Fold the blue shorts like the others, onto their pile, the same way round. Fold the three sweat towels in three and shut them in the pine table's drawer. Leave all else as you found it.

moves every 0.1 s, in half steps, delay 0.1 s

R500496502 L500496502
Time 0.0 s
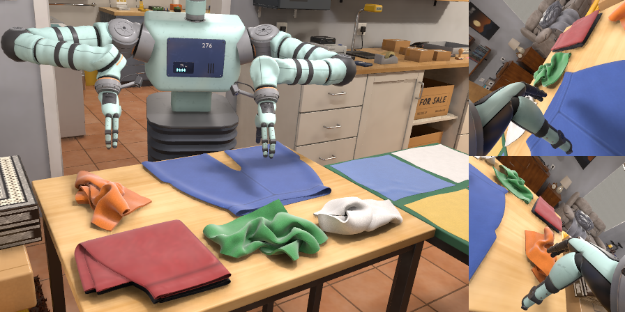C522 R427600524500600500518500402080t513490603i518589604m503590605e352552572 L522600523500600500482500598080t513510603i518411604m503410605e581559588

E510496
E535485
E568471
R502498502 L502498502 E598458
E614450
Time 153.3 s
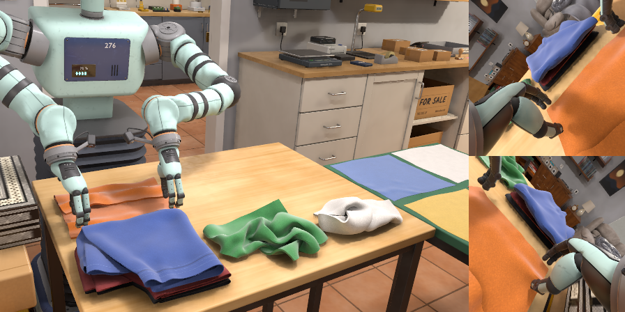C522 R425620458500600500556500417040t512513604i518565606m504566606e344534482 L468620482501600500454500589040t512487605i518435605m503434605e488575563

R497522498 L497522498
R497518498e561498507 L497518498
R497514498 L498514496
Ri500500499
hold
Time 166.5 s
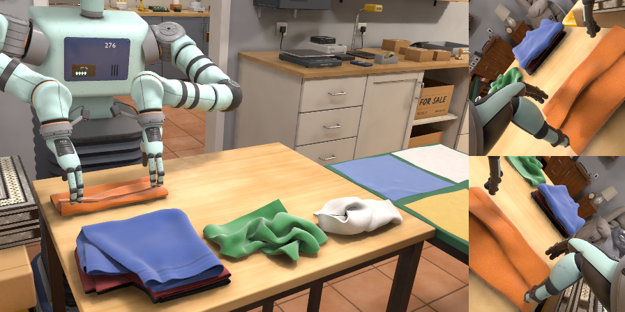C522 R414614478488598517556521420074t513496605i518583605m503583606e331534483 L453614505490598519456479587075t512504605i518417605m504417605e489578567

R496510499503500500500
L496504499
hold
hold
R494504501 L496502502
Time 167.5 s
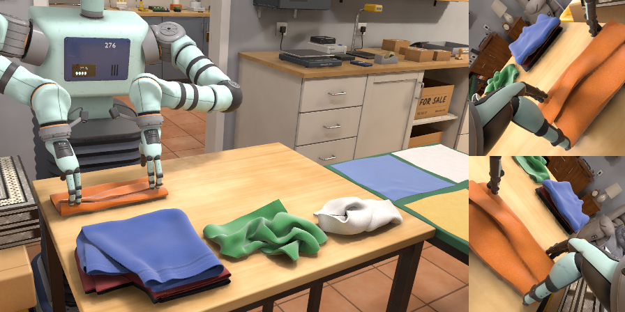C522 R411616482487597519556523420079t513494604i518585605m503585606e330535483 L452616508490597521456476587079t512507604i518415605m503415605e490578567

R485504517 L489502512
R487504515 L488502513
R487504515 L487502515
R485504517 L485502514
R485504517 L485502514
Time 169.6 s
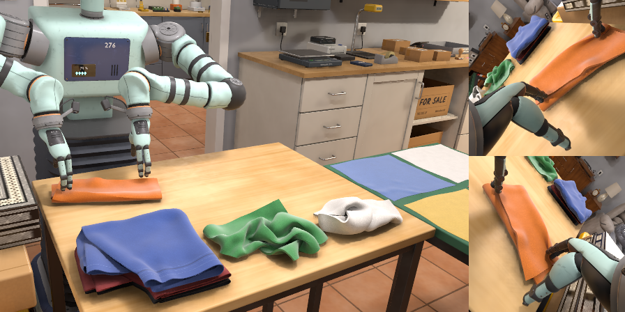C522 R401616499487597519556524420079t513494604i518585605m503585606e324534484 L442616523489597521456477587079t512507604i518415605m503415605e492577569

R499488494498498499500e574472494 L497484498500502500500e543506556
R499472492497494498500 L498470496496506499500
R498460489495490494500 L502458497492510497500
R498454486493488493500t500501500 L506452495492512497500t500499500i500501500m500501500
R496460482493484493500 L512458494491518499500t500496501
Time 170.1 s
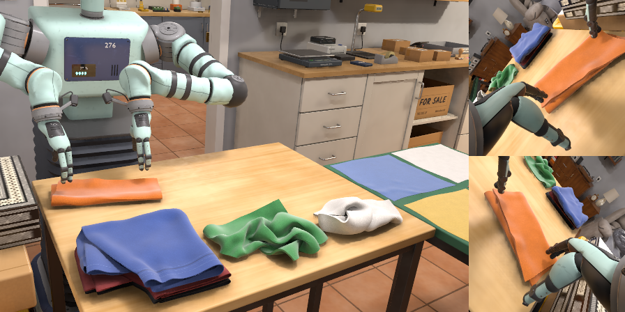C522 R402610498488598516560520422079t513494604i518585605m503585606e321530485 L444610523492598518460480589079t512507604i518415605m503415605e493574569

R498468479495478494500i500499500 L516464492492524501500t500499500
R498474476497476493500t500504501i500497501m500499500 L521470491494526501500t500497501i500501500
R496476475497478493500t500501500i500499500m500498500 L527474490494526501500t500494501i500504501m500502500
R494478474497478493500t500503501i500499500m500499500 L531476491494526501500t500499500i500501500m500501500e552530599
R494478471497476493500t500506501i500497501m500498500 L535476489493526500500t500496501i500503501m500502500
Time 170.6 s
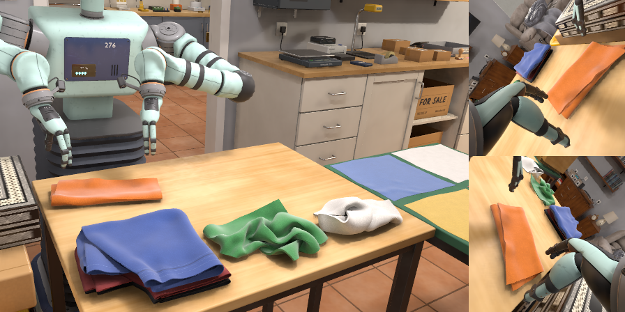C522 R402600493492599508574512434074t513497605i518583606m503584605e312527489 L450600521496599512480488597074t513503605i518417606m503416605e499572575

R492480467497476493500t500499500i500501500m500501500 L541478488493526500500t500503499i500498500m500501500
R491484464496476495500t500503500i500498500m500499500 L547482487494526501500t500497500i500502500m500502500
R491488464496476495500t500497499i500502499m500499500 L552486486494526501500t500503499i500499499m500501500
R490490463497478493500t500499499i500501499m500498500 L555490486494526501500t500501500i500498500
R490494463497478493500i500503498m500498500 L555494486494524501500t500495501i500501501m500503500
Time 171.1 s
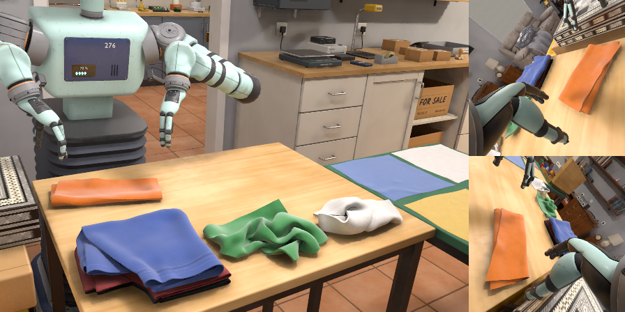C522 R401594485496600503588505452069t513499606i518580607m503583605e304526493 L464594518499600505506495600069t513501605i518419606m504418605e504575585

R490498463496480495500 L549496486494522501500t500502500i500499500m500500499
R491500469497484498500 L540498489496516499500t500498500i500503500m500501500
R492502477498488499500i500503498 L527502493497510500500t500504499i500497499m500499500
R492504487t500502500i500507498 L512502494499506502500t500501499i500498499
Rt500508501i500503499m500498500 L501502496500502500500i500497498
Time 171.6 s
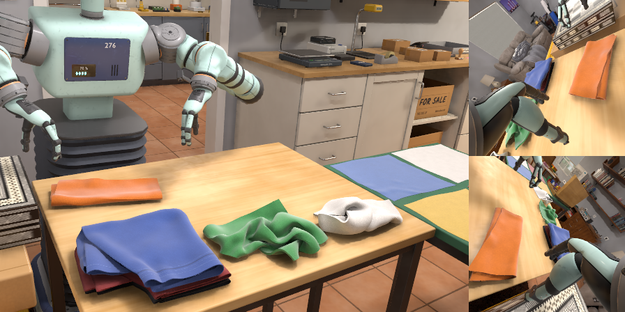C522 R400592477500600499594500466070t513497605i518579607m503581605e301527494 L477592515500600500523500597068t513501606i518421607m504419605e506577592

Rt499500500i500503499m500499500 Li500498498
R495502496t500498500i500502499 Li500497498
Rm500501500
Lt500499500i500493498m500501500
R497502498 L492502497t500492501i500498499m500503500
Lt500500499i500497499m499500500
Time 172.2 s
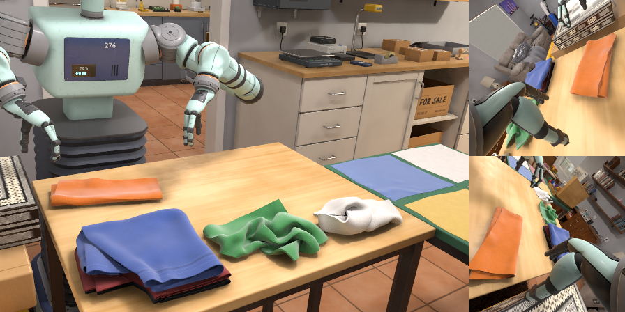C522 R400593477500600499594499466069t513498605i517579607m503581605e301528494 L478592515500600500524500597070t513502605i517419607m504419605e506577592

Rt500504501i500504499m500498500 Lt500502500i500498499m500499500
Rt500511501i500501500m500496500 Li500497498
Rt500517501i500496501m500494500 L494502498t500502500i500496498
Ri500495501 Li500496498
Rt500491499i500506499m500504500 Li501496498 B501503500
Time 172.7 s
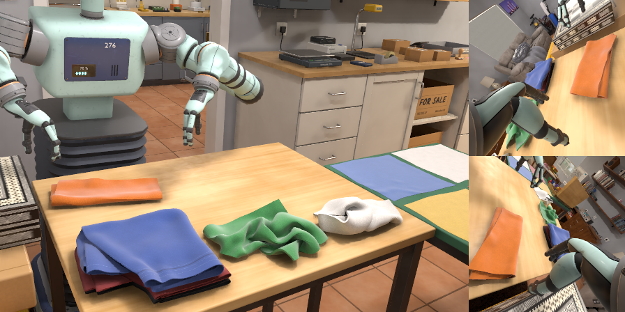C522 R400592477500600499594499466054t513510606i517578607m503576605e301528494 L478592515500600500524500597069t513502605i517421607m503419605e506577592

Ri500506498 Lt500495501m500502500 B502513500
Ri500505498 Lt500489501i501500500m500504500 B504526500
R506500502502498501500t500494499i500502499 Lt500483501i500504501m500506500 B507538500
Ri500503498 B509547500
Ri500503498 Lt500510499i500495498m500496500 B511551499
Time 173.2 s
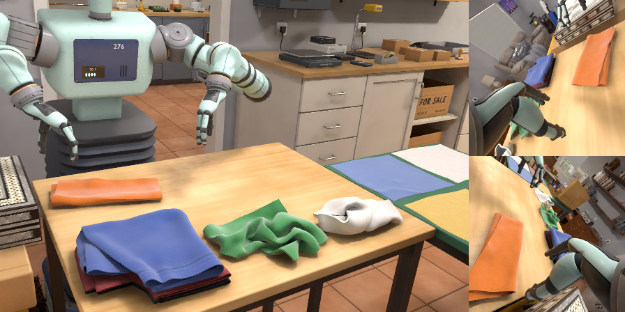C522 R409594481501600500594499467069t513499605i517579607m503581605e313527498 L487593518501600501524499597053t513490606i518424608m504424605e517577598

R531488518t500501500i500507498m500499500 Li500493498 B512558499
R532488523t500507501i500502500m500497500 L532504523i500494498 B511561500
R517490517t500514501i500497501m500495500 Li500495498 B510559501
Rt500516500i500494501m500494500 Li500496498 B509553500
R484500495m500497500 Li500496498 B508542499
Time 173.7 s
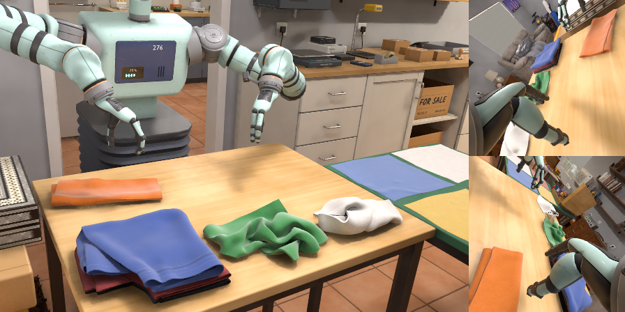C522 R444592494499600499595501468058t513507606i517579607m503577605e348526506 L522593531499600500524500597069t513502605i518421607m503419605e548578614

Rt500488499i501503498m500504500 Lt500496501i500495499m500502500 B506530500
Lt500489501i500499500m500504500 B503517500
Lt500483501i500504501m500506500
Li500506501
Rm500501500 Lt500492499m500502500
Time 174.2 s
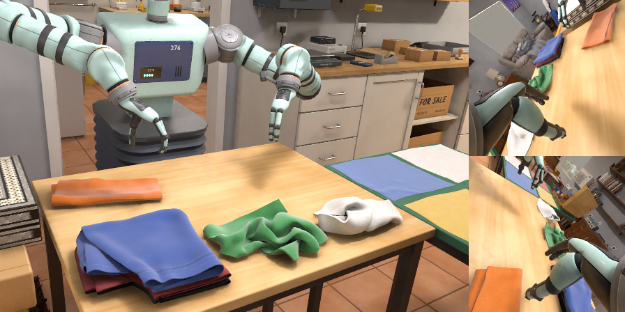C522 R453593497500600500594500467068t513499605i518580606m503580605e360526511 L531593534500600500525500597055t513490606i517422607m503424605e561578618

Lt500514498i500496498m500495500
hold
Lt500514499
hold
hold
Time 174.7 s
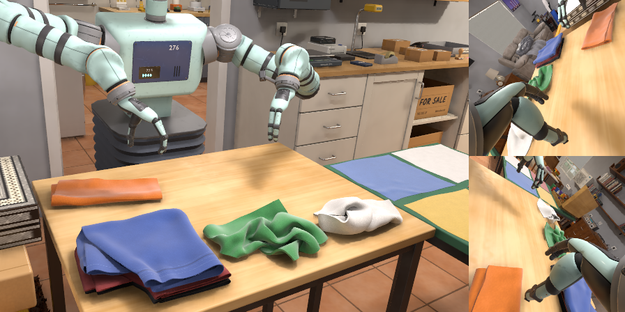C522 R453593496500600500594500467070t513498605i518581605m503581605e360526511 L530593534500600500524500597068t513501605i517420606m503420605e561578618

hold
hold
E496497
E485489
E475482
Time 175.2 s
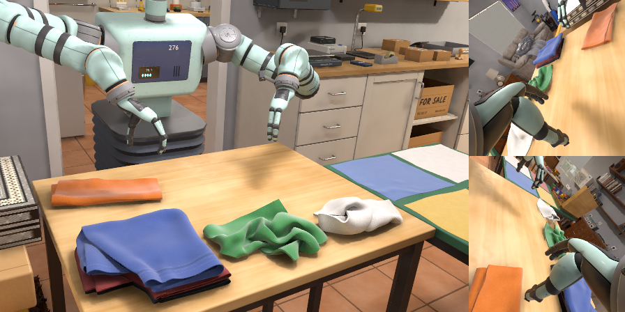C522 R452593496500600500594500467070t513498605i518581605m503581605e360526511 L530593534500600500525500597070t513502604i517419606m503420605e561578618

E477483
hold
hold
hold
hold
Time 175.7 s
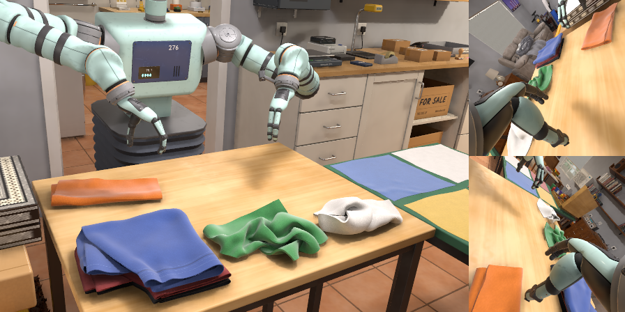C522 R452593496500600500594500467070t513498605i518581605m503581605e360526511 L530593534500600500525500597070t513502604i517419606m503420605e561578618

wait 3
R499496502 L499496502
R499494502e501506498 L499494502e503504495
Re498512499 Le508506491
Re497520498 Le512510488
R501496503e497524498 L499494502e513510486
Re494526499 Le516512484
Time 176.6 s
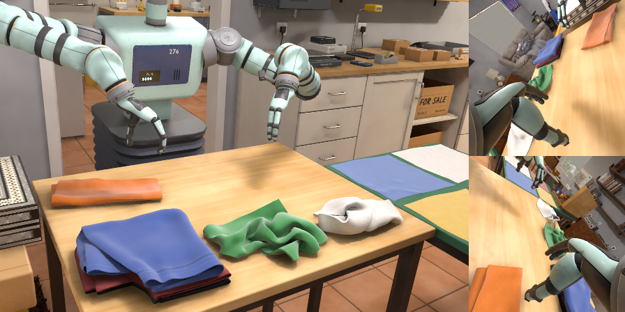C522 R452593496500600500594500467070t513498605i518581605m503581605e360528511 L530593534500600500524500597070t513502604i517419606m503420605e563579617

R498494503e494532499 Le517514482
R498494503e495538497 Le518514481
Re496538495 Le518512481
Re499540495 Le518514481
Re499540495 Le517514480
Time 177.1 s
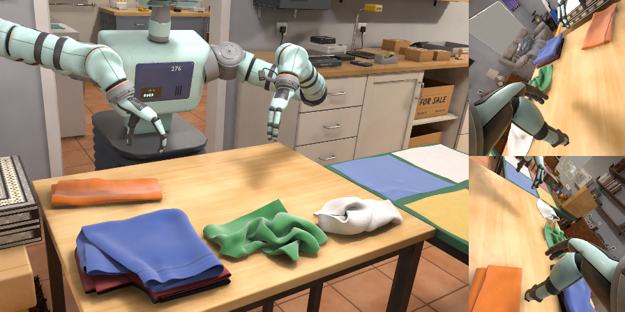C522 R452593496500600500594500467070t513498605i518581605m503581605e357537511 L530592534500600500524500597070t513502604i517419606m503420605e568583613

Re500540493 L499496502e514514480
R499498502e502536492 Le513514482
Re504532493 Le511512485
Re504526493 L499498502e507512488
R501498503e504518493 L499500502e505510491
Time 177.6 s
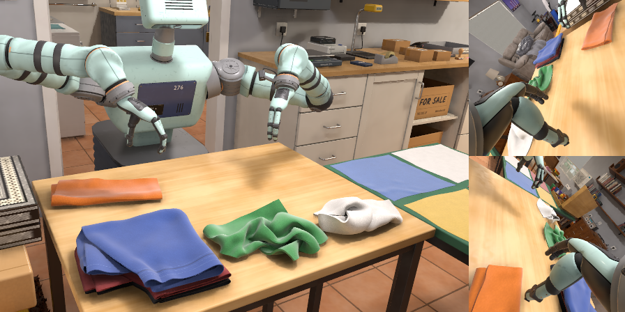C522 R452593496500600500594500467070t513498605i518581605m503581605e356547510 L530592534500600500524500597070t513502604i517419606m503420605e572585608

R499500502e506510494 Le503508495
hold
hold
hold
hold
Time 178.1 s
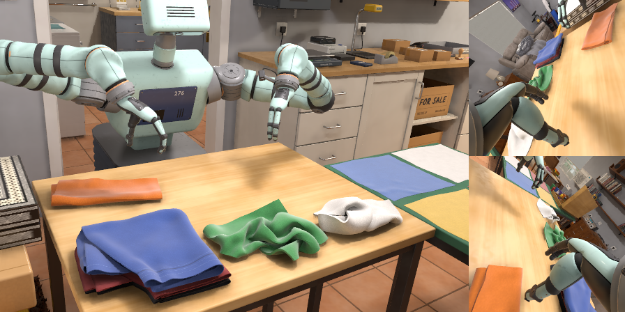C522 R452593496500600500594500467070t513498605i518581605m503581605e356550509 L530592534500600500524500597070t513502604i517419606m503420605e572586608

hold
E500494
E500473
E500448
E500434
E500441
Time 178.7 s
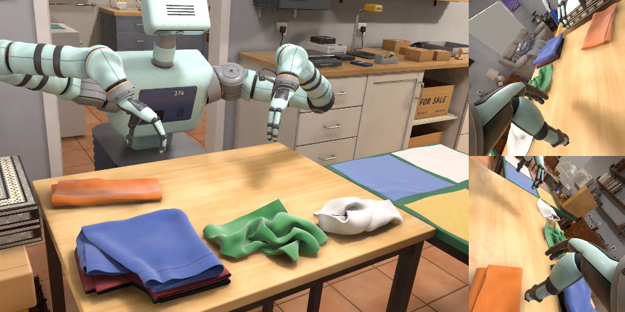C522 R452593496500600500594500467070t513498605i518581605m503581605e356550509 L530593534500600500525500597070t513502604i517419606m503420605e572586608

hold
hold
hold
hold
hold
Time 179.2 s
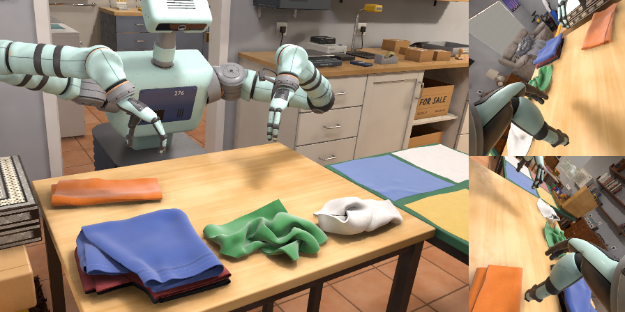C522 R452593496500600500594500467070t513498605i518581605m503581605e356550509 L530593534500600500525500597070t513502604i517419606m503420605e572586608

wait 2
R513500501498506499500i500499500 L506496501
R526502499497514498500t500505501i500496501m500498500 L512496500497500501500t500499500i500501500m500501500
R541506496497520498500t500499500i500499500m500500499 L517496498t500496500
R551510495495524497500t500504501i500497501m500498500 L523496497497500501500t500498500m500502500
R554510494495526497500t500499499i500500499 L524496495496500500500t500497500i500501500
